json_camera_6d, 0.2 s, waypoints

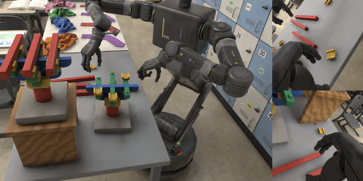R -214 -120 1177, 3 84 54, -61 44 -65, 58, tips 15 10 124, 24 83 126, 6 83 126, -10 40 66, -21 39 60. L 69 -62 1193, -5 80 60, 96 20 -19, 58, tips 15 -10 124, 24 -83 126, 6 -83 125, -10 -40 66, -21 -39 59. Base. Camera 1571, 5 -80 -60
{"right": {"position": [-0.214, -0.120, 1.177], "rotation": [0.790, 0.317, -0.525, -0.613, 0.444, -0.654], "gripper": 0.058, "thumb": [0.015, 0.010, 0.124], "index": [0.024, 0.083, 0.126], "middle": [0.006, 0.083, 0.126], "ring": [-0.010, 0.040, 0.066], "little": [-0.021, 0.039, 0.060]}, "left": {"position": [0.069, -0.062, 1.193], "rotation": [0.270, -0.563, 0.781, 0.961, 0.203, -0.186], "gripper": 0.058, "thumb": [0.015, -0.010, 0.124], "index": [0.024, -0.083, 0.126], "middle": [0.006, -0.083, 0.125], "ring": [-0.010, -0.040, 0.066], "little": [-0.021, -0.039, 0.059]}, "base": [0.000, 0.000, 0.000]}

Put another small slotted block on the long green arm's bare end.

{"right": {"position": [-0.227, -0.140, 1.233], "rotation": [0.879, 0.261, -0.399, -0.476, 0.506, -0.719], "gripper": 0.058, "thumb": [0.015, 0.010, 0.124], "index": [0.024, 0.083, 0.125], "middle": [0.006, 0.083, 0.126], "ring": [-0.010, 0.040, 0.065], "little": [-0.021, 0.039, 0.060]}, "left": {"position": [0.069, -0.062, 1.192], "rotation": [0.270, -0.562, 0.782, 0.961, 0.203, -0.187], "gripper": 0.058, "thumb": [0.015, -0.011, 0.124], "index": [0.024, -0.083, 0.126], "middle": [0.006, -0.084, 0.125], "ring": [-0.010, -0.040, 0.066], "little": [-0.021, -0.039, 0.059]}, "base": [0.000, 0.000, 0.001]}
